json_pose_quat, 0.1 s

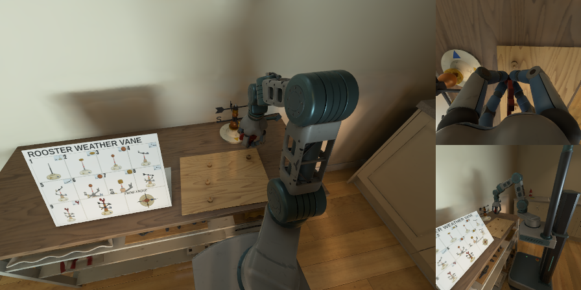R 533 -121 110, 7 -2 -100, -66 74 -6, 13, tips 0 -14 157, 17 0 157, 0 17 157, -15 0 157. Base. Head -13 48. Camera 16 145 722, 65 -15 -75, -23 -97 0
{"arm": {"position": [0.533, -0.121, 0.110], "rotation": [0.032, -0.357, 0.933, -0.021], "gripper": 0.013, "thumb": [0.000, -0.014, 0.157], "index": [0.017, 0.000, 0.157], "middle": [0.000, 0.017, 0.157], "ring": [-0.015, 0.000, 0.157]}, "base": [0.000, 0.000, 0.000], "head": [-0.230, 0.843]}

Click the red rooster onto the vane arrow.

{"arm": {"position": [0.565, -0.115, 0.154], "rotation": [0.071, -0.364, 0.928, -0.046], "gripper": 0.000, "thumb": [0.000, 0.008, 0.143], "index": [-0.015, 0.000, 0.135], "middle": [0.000, -0.018, 0.133], "ring": [0.016, 0.000, 0.135]}, "head": [-0.232, 0.843]}
